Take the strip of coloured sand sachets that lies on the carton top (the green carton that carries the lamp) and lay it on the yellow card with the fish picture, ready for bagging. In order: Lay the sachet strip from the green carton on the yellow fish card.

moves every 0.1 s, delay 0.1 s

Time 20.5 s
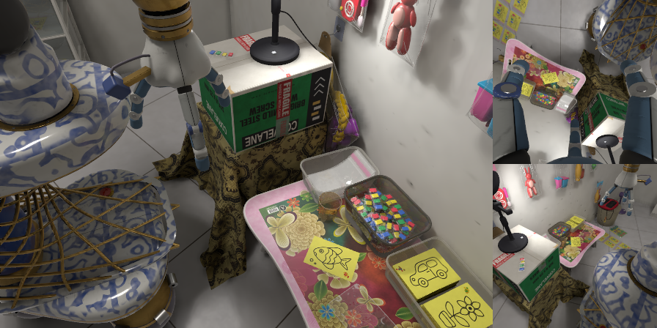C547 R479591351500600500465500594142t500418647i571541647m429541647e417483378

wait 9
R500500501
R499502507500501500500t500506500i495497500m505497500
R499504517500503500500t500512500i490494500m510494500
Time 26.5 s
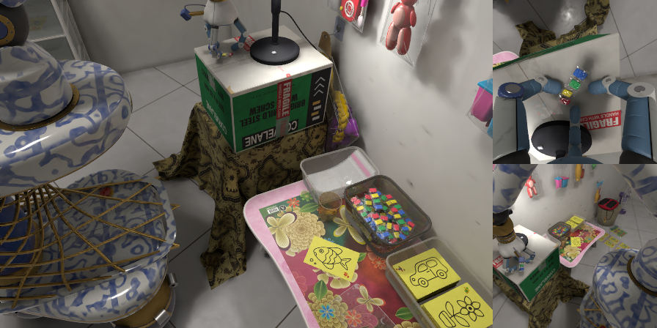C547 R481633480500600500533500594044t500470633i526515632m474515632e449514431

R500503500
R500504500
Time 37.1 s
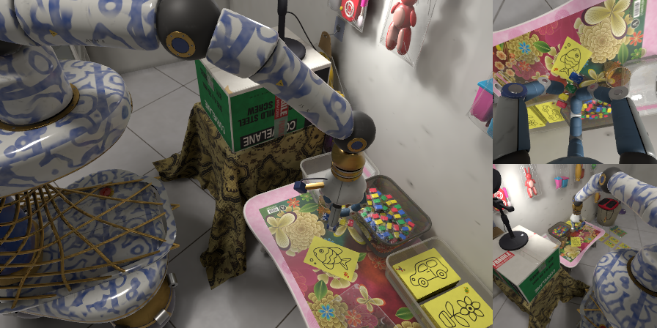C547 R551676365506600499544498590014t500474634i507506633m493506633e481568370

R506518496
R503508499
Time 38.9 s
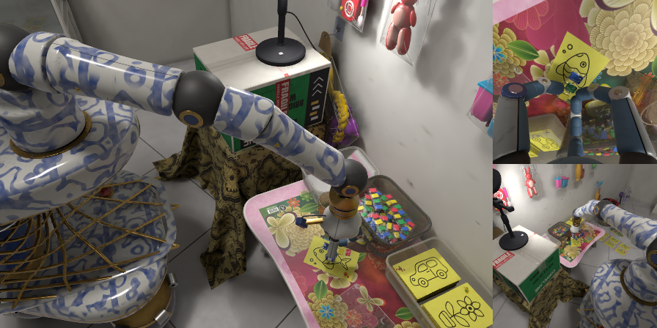C547 R553702364507600499544498590014t500474634i507506633m493506633e480595371

R500515500e501514499
R500508500e501507499
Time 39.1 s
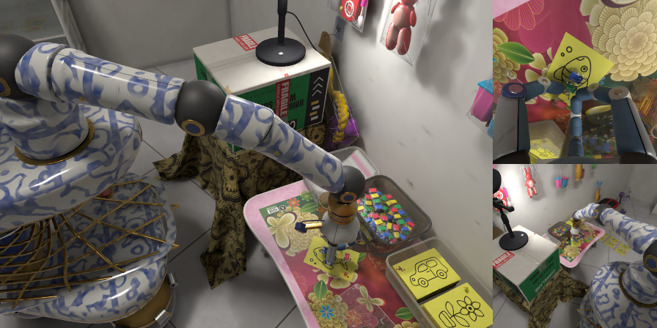C547 R553706364507600499544498590014t500474634i507506633m493506633e480600371

hold
hold
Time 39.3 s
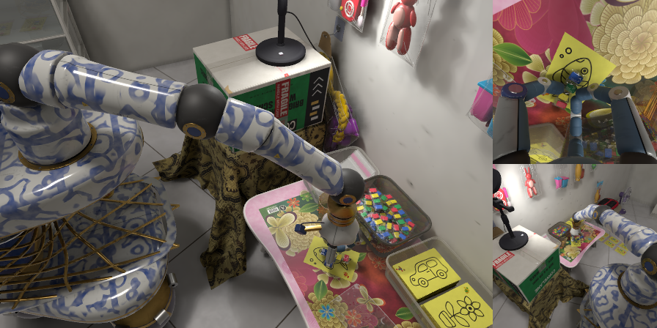C547 R553707364507600499544498590014t500474634i507506633m493506633e480601370

hold
hold
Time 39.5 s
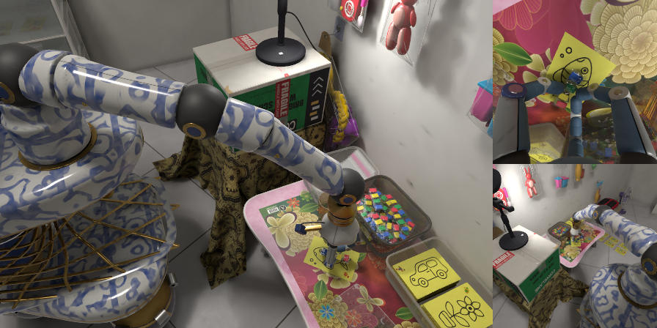C547 R553707364507600499544498590014t500474634i507506633m493506633e480601370

hold
R500502501
R499504502
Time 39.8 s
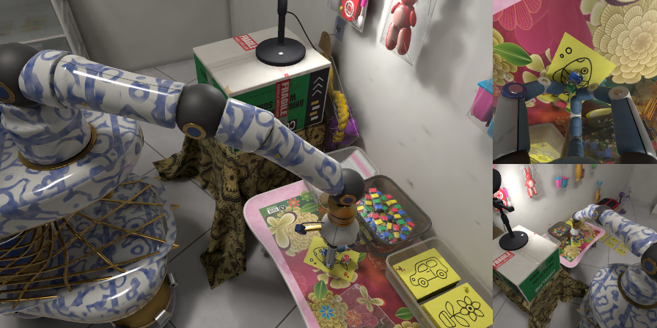C547 R553707364507600499544498590014t500474634i507506633m493506633e480601370

R498505502
R499505502
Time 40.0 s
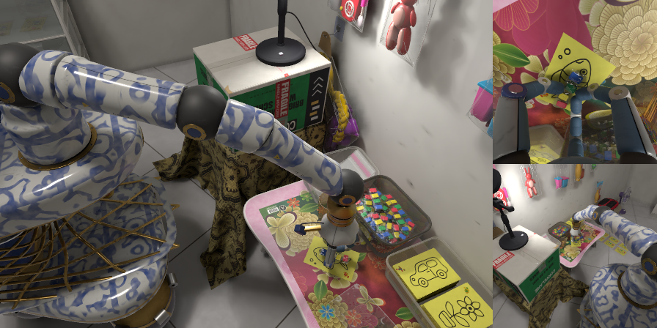C547 R553708364506600499544498590014t500474634i507506633m493506633e480602371

R499505502
R500505501
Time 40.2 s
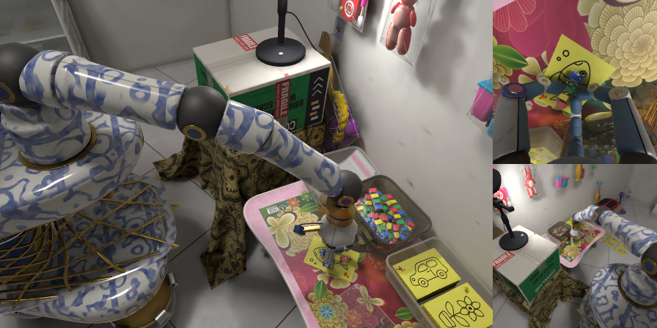C547 R553710365506600499544498590014t500474634i507506633m493506633e480603371

R500505501
R500504501
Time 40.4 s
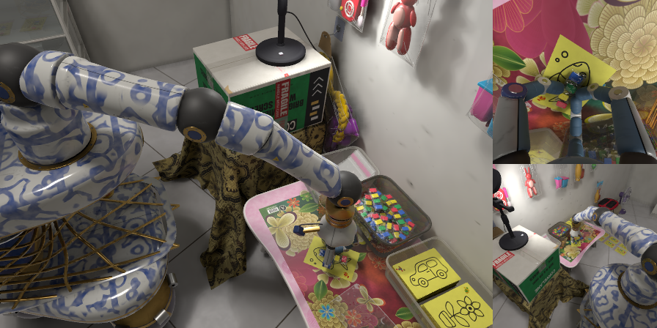C547 R553710365506600499544498590014t500474634i507506633m493506633e480604371

R500503500
R500503500
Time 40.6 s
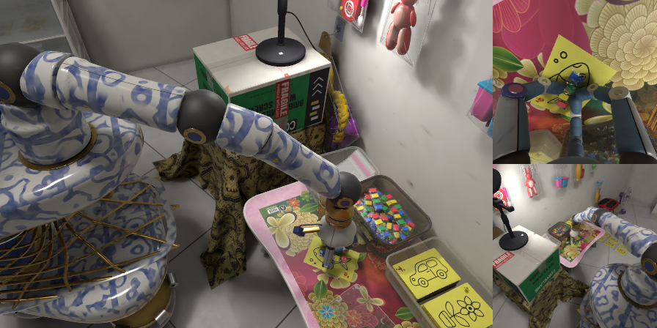C547 R553711365506600499544498590014t500474634i507506633m493506633e480605371

R500499500
hold
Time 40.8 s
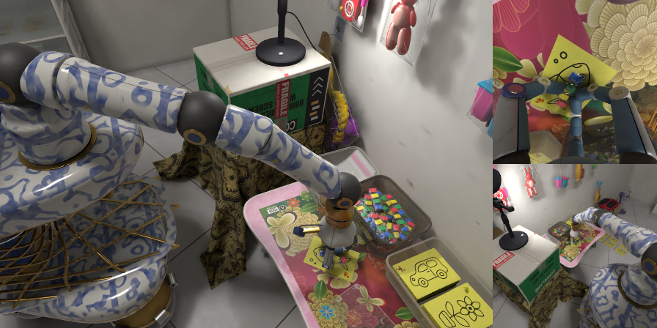C547 R553711365506600499544498590014t500474634i507506633m493506633e480606371

hold
hold
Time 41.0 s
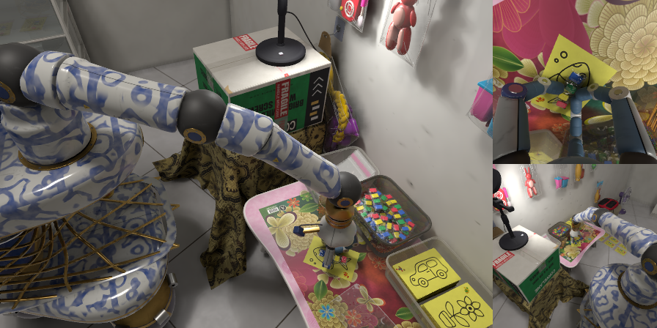C547 R553711365506600499544498590014t500474634i507506633m493506633e480605371

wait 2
Rt500506497i498497497m502497497
Rt500502498i507502499m494501499
R500499500t500498500i516507500m484507500
